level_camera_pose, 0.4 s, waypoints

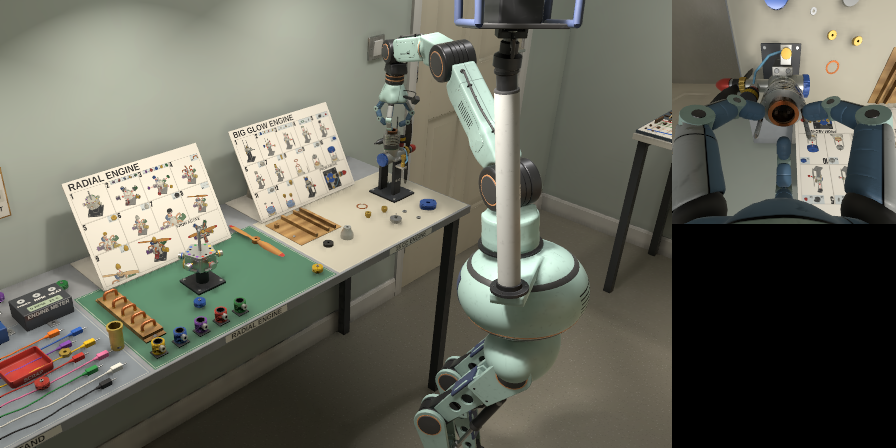R 197 831 2191, 0 100 0, -96 0 -27, 46, tips 0 -31 133, 26 16 133, -27 15 133. Base. Camera 1871, 1 48 88, 100 -2 0
R549708798500600500404500473046t500500500i500500500m500500500 B500500500

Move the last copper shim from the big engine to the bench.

R549711798500600501404500473046
